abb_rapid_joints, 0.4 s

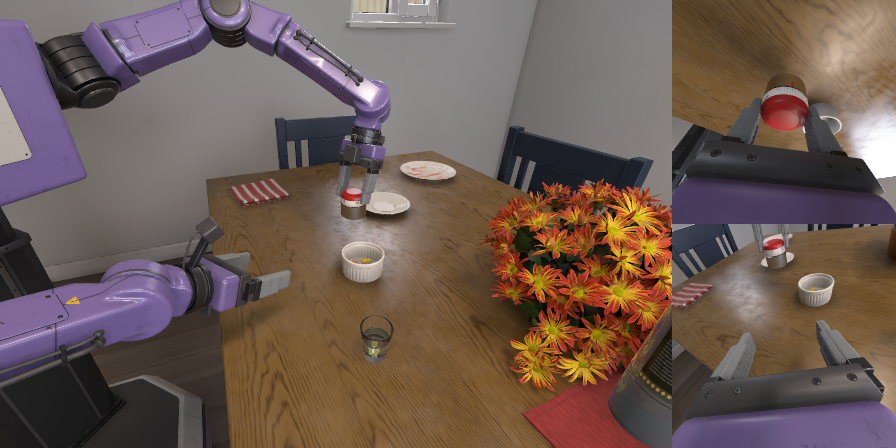R joints 67 15 80 89 82 8 -18, 458 202 89, 16 91 -38, 99 -17 0, 86. L joints 125 45 2 65 5 -79 -111, 508 507 114, -9 -27 -96, 96 -29 0, 60. Torso joints 719. Camera 760 -158 431, -36 80 -49, 91 41 0
T_ROB_R: MoveAbsJ [67.4,15.4,79.9,88.5,81.8,7.6,-18.4], vmax, fine, tool0;
T_ROB_R: g_MoveTo 86.0;
T_ROB_L: MoveAbsJ [125.4,45.0,1.9,65.2,4.7,-79.0,-110.7], vmax, fine, tool0;
T_ROB_L: g_MoveTo 60.5;
Set_torso [719.1];

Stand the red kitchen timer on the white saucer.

T_ROB_R: MoveAbsJ [67.4,15.4,79.9,88.5,81.7,7.6,-18.3], vmax, fine, tool0;
T_ROB_L: MoveAbsJ [125.1,47.5,-4.4,59.6,12.8,-71.9,-86.5], vmax, fine, tool0;
T_ROB_L: g_MoveTo 51.9;
